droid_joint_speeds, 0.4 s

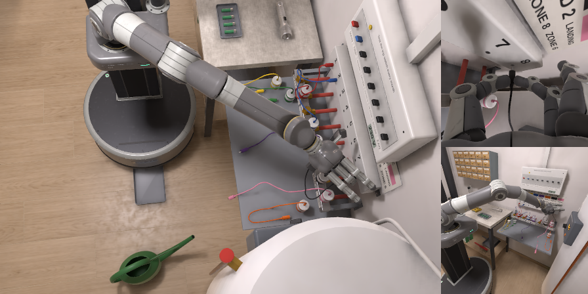R joints -34 60 32 60 90 -12 -79, 675 738 261, 53 71 -45, 65 0 76, 5, tips 0 -20 159, 30 94 177, 0 9 162, -30 94 176. Torso joints 736. Base. Camera 955 191 1597, -30 9 -95, 11 99 6

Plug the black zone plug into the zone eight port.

[-0.02, 0.05, 0.03, -0.08, 0.15, -0.04, -0.16, 1.00, 0.000, 0.000, 0.000, 0.000, 0.000, 0.000, 0.000, -0.003, -0.003, 0.000, 0.000, 0.000, 0.000, 0.000, 0.000, 0.000]
